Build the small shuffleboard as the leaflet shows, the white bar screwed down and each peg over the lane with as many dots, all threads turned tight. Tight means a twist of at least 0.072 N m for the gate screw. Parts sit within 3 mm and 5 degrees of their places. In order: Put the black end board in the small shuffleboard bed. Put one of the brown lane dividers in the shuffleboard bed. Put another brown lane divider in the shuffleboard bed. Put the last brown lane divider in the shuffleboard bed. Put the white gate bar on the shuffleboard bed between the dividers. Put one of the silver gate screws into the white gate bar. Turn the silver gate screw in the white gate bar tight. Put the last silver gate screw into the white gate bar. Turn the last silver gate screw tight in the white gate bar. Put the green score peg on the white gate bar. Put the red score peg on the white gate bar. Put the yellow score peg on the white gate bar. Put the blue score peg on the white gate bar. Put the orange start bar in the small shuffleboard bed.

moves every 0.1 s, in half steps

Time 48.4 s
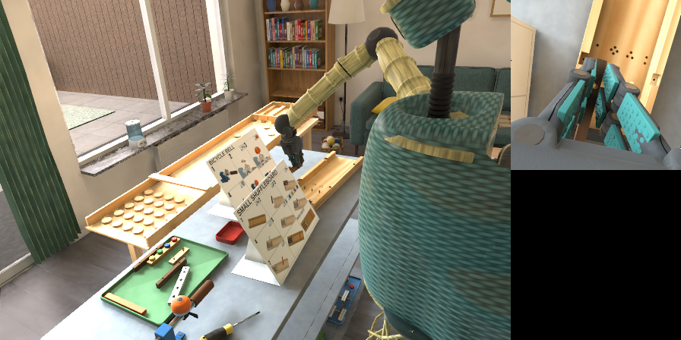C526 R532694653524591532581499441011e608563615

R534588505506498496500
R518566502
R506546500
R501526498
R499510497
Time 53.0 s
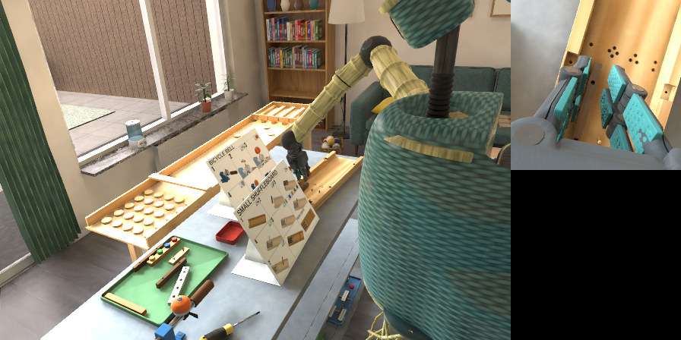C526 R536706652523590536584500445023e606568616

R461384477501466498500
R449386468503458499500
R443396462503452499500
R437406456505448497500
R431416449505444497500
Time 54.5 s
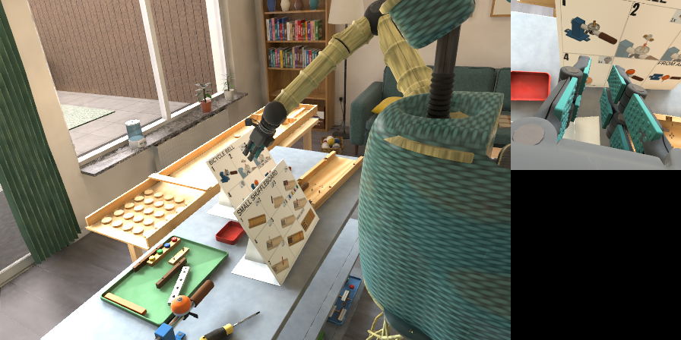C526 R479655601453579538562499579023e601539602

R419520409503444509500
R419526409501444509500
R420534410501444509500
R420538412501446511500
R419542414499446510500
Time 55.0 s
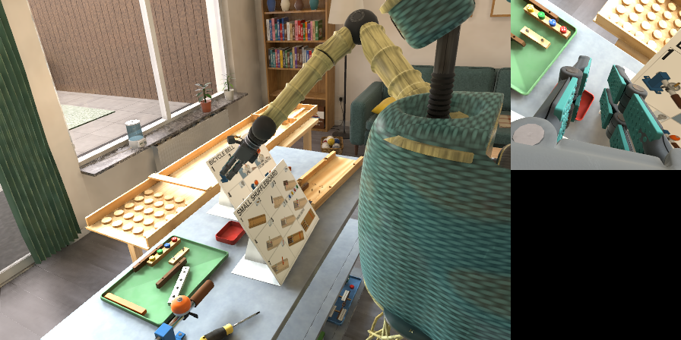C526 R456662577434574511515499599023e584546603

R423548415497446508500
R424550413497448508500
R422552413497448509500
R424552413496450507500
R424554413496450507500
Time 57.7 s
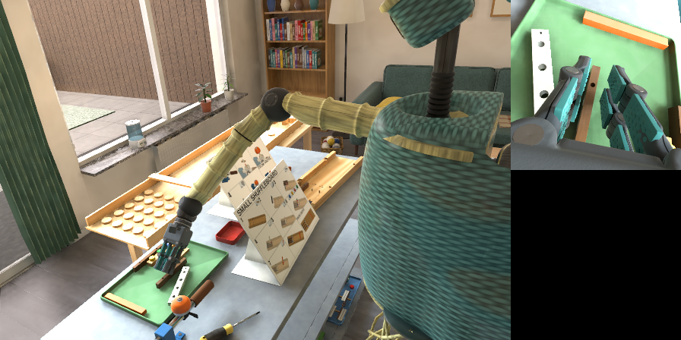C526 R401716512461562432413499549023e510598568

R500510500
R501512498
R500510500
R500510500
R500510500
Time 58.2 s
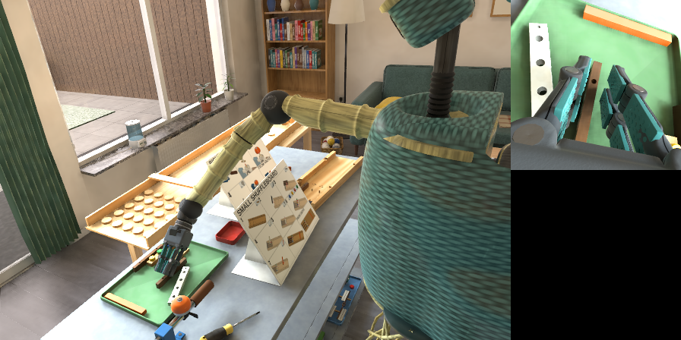C526 R401719512461562432413498549023e509600568

R500510500
R500510500
hold
hold
R500498500500500500476
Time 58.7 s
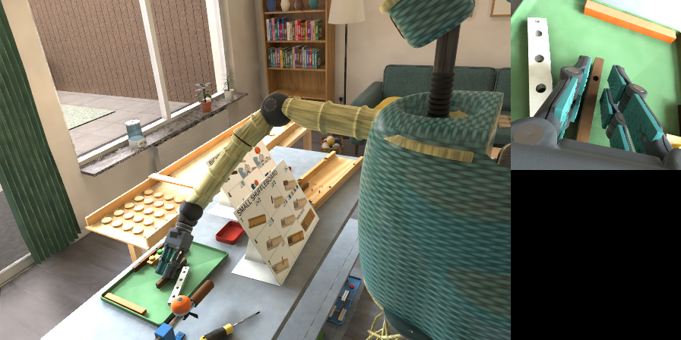C526 R401721512461562432413498549023e509602568

hold
hold
hold
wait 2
R500498500
R500492500
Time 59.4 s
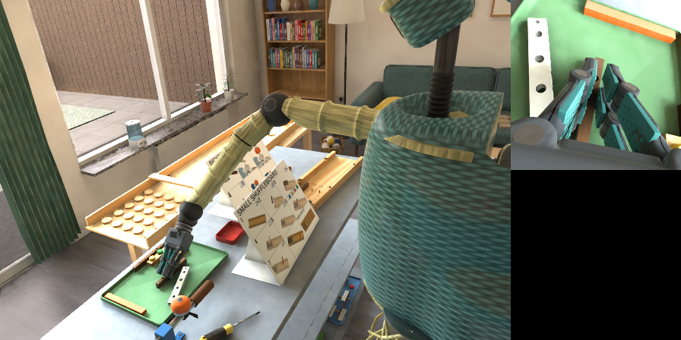C526 R401721512461562432413499549011e509602568

R500476500
R502458501
R512438515
R528428530501502498500
R548428558503502499500
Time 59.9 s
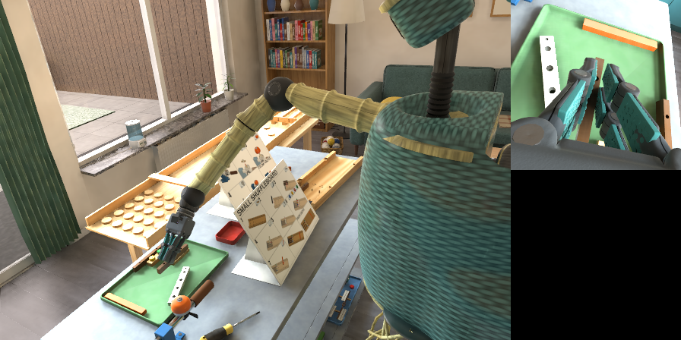C526 R405706517460563434414498551011e513589571

R567438577503502497500
R575448591501502496500
R580458596503502497500
R581464597503504497500
R581468599503504497500
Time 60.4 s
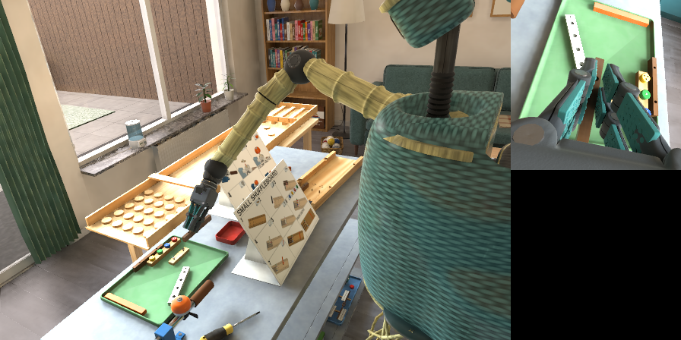C526 R424694540459566437416498553011e532571586

R582470601503502497500
R582470601503502497500
R581470599501502496500
R581472599501502496500
R583474599503502497500e578470530
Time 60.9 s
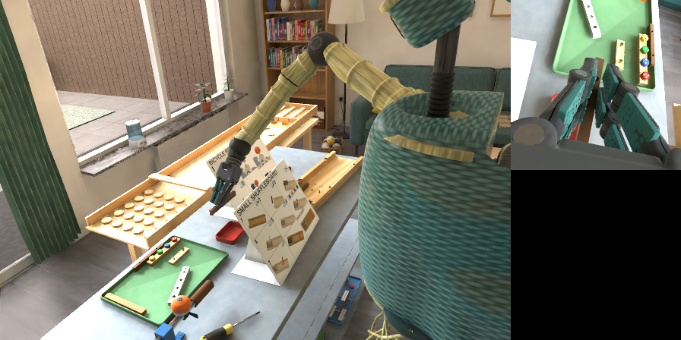C526 R448685570458568440417498556011e553560596

R582474601503502497500
R582476601503502497500
R582478601501502496500
R582482601501502498500
R582486601503502499500
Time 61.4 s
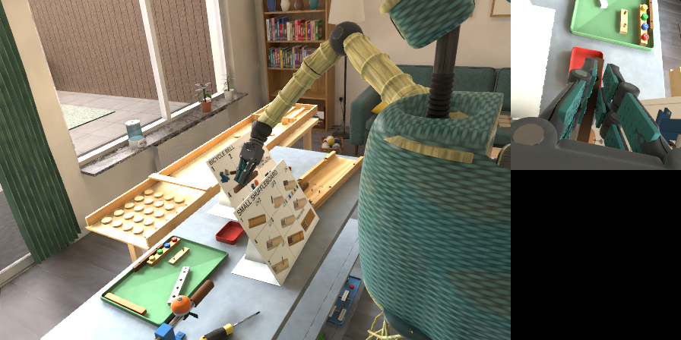C526 R471679599457570443419498558011e574554604

R586490601503504499500
R589494599
R590502596501502498500
R594508591499502497500e568518523
R602514580498502499500e576524525
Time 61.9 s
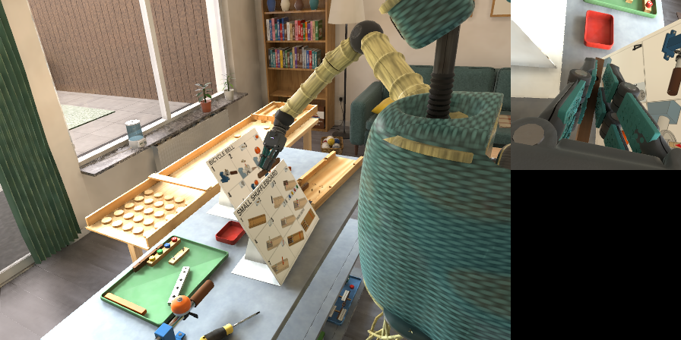C526 R496679625456570444421499561011e593555609

R611522567497500503500e578526524
R615532547494498504500e581532523
R617544529492496504500
R608560511492496506500
R596574498492496506500
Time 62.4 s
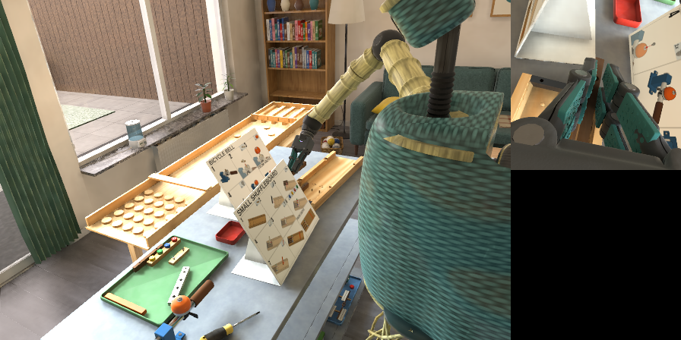C526 R527692634454565439420498559011e615565616

R570584494495496503500
R542584493497498501500
R516568495
R506548496500500500500
R501526496
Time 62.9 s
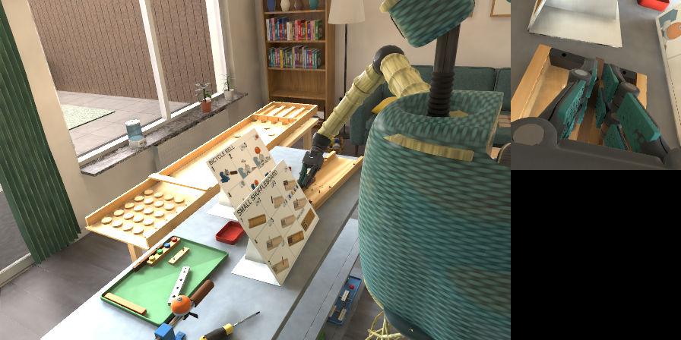C526 R536711634454562436419499558011e618579620

R499510496
hold
hold
hold
hold
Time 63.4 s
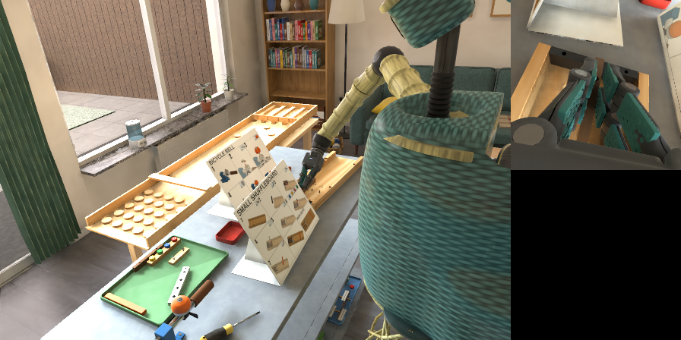C526 R535711633454562437419499558011e618580620

R500500500
R500502500
R502506501
R503510499502500501500
R501510498
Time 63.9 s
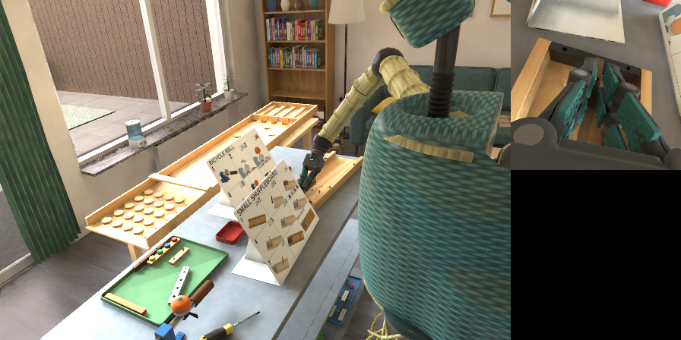C526 R536713634454563437419498558011e617582620

R501508498
R499508497
R499508497
R499510497
R500510500
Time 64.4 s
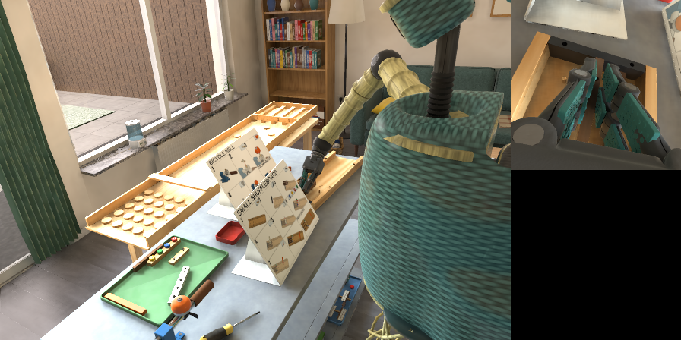C526 R536716634454563437419498558011e616584621

R500508500
R501508498
R501510498
R500514500
R500510500
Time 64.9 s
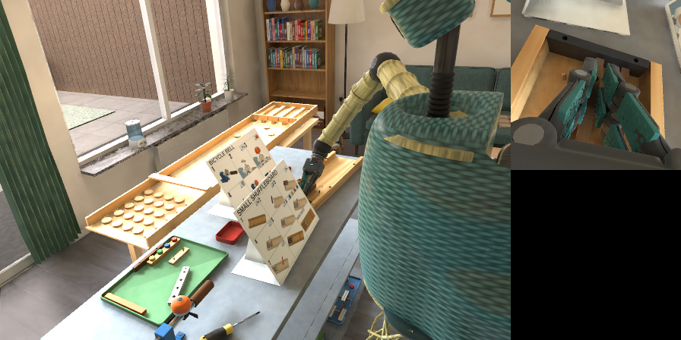C526 R536719634454562437419498558011e615586621

R500508500
R500508500
hold
hold
R500502500500500500510
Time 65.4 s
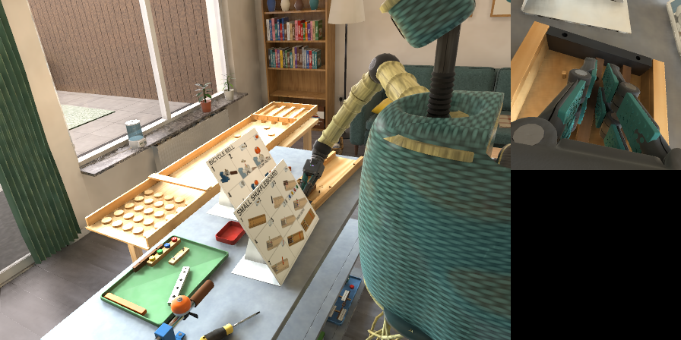C526 R536720634454562437419498558011e615587621

R500500500500500500509
hold
hold
hold
hold
hold
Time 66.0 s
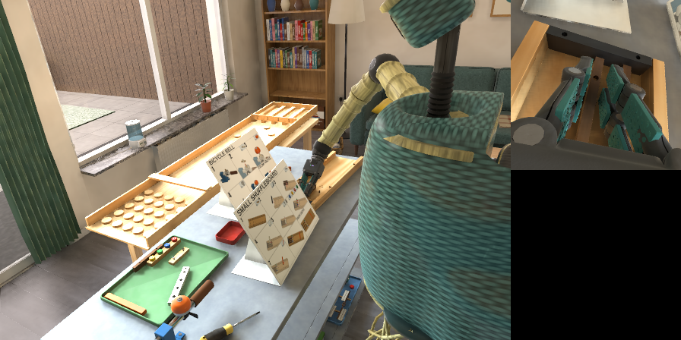C526 R536720634454562437419498558020e615587621

R501496498
R499490497
R499474497
R498456499501498498504
R486432504503490499500e499458491
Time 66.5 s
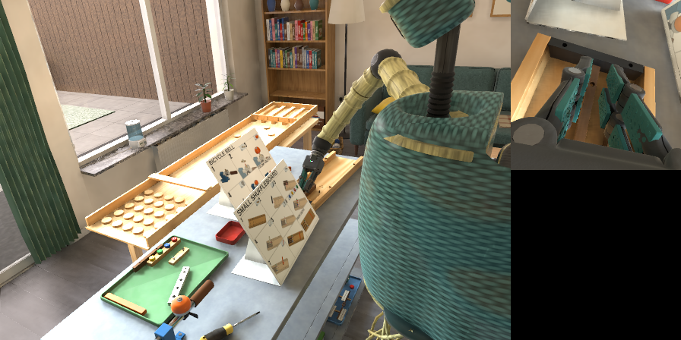C526 R535713634455563437418499557020e616583621

R469416504503478499500
R445414507503464499500
R420418507505452497500
R403428501506444496500
R394434490507444498500
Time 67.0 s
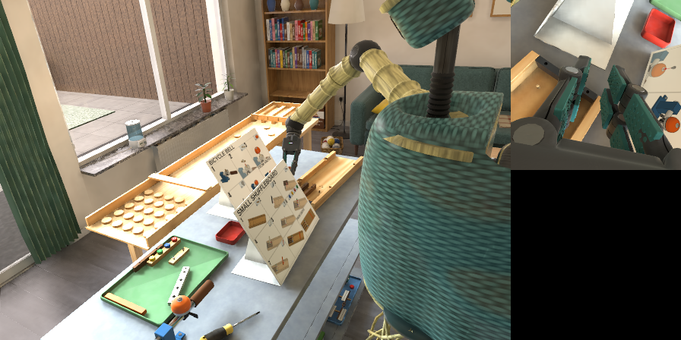C526 R516691636484567427402498521024e595572616

R392442470507450498500
R393446456509458499500
R396452438509470499500
R400456422508482501500
R403462411508492501500e446458459
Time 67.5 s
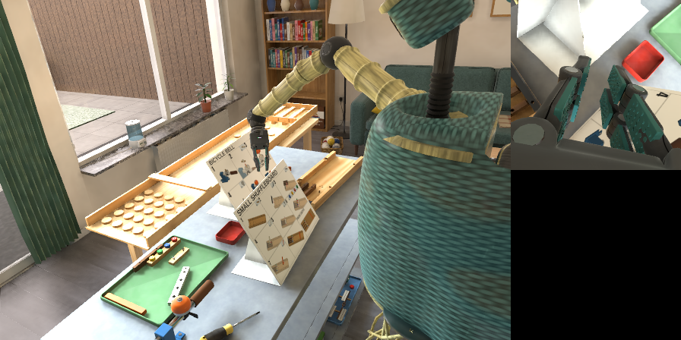C526 R488678620505572431400499491024e566565605

R409466406510500501500e454458461
R413472401508504503500
R412478399506508502500
R409486400506512500500
R406492403506512500500
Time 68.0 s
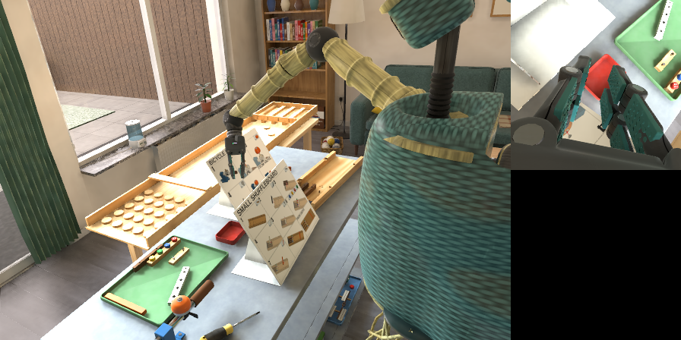C526 R463672592501577436400499496024e552555593

R403498404504512501500
R401504410504514501500e442502459
R398510415504514501500
R393514416504514501500
R390520419502514501500
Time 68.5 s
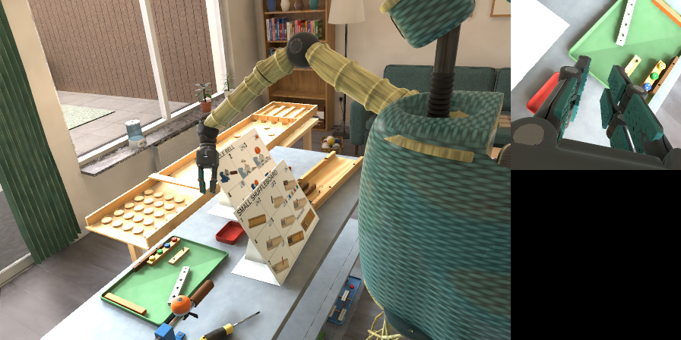C526 R435674568495579439400499508024e534556580

R388522425499516502500
R389526429499518502500
R386530432499520502500
R384532432499522502500
R384534436499524504500
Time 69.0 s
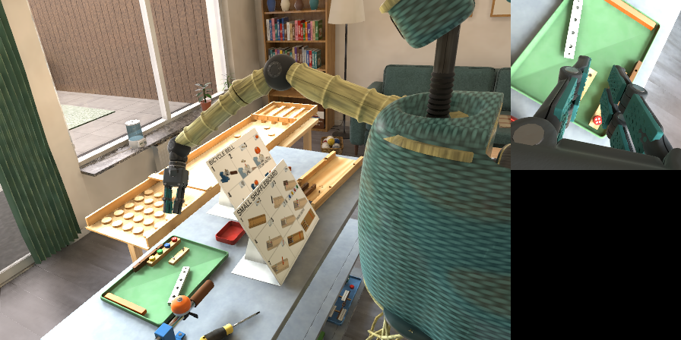C526 R404682548484579440403500525024e514570564

R386540438499526504500
R388550444499528504500
R395564448497528503500
R409578457497526503500
R432590469499520504500
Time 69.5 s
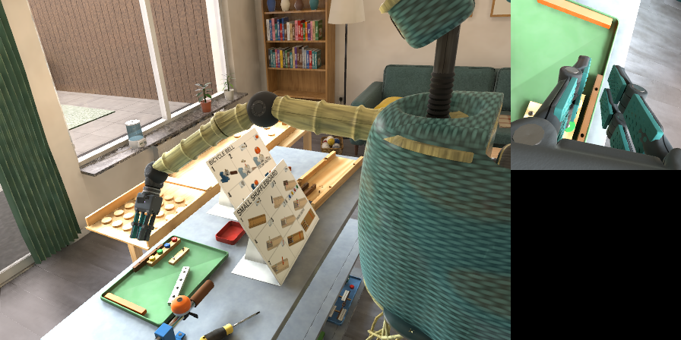C526 R376699533471577443411500546024e498594548

R457590483501514504500
R480574496
R494554500
R499532504499502502500
R499516502
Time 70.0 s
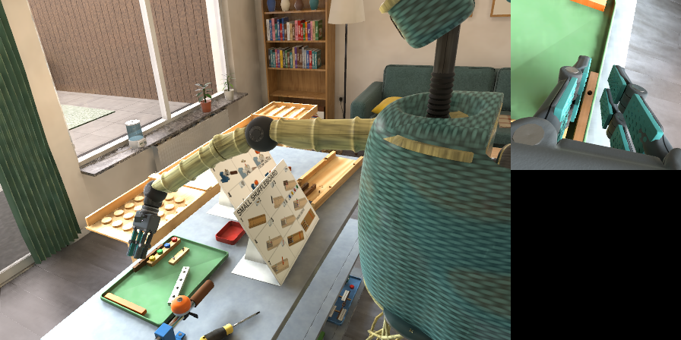C526 R372714532467577444413499550024e495613543

hold
hold
hold
hold
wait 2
R502500501
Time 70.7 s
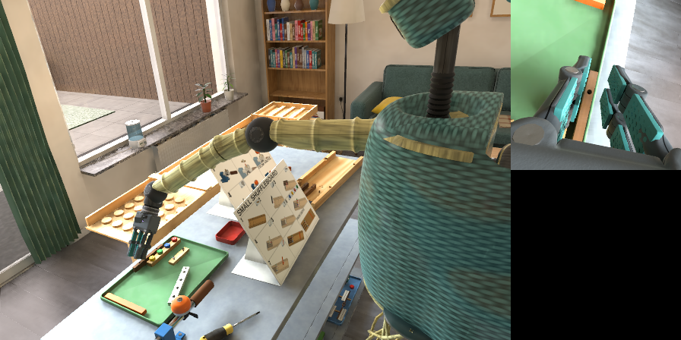C526 R372714532467577445413499550024e495614543

hold
hold
hold
R500502500
R500506500
R500508500
